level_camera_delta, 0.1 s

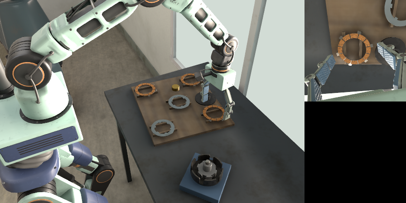R 207 748 820, -1 100 0, -53 0 85, 113. Base. Camera 800, -3 65 76, 100 5 0

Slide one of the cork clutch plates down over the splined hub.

R499502499500500500500 B500500500
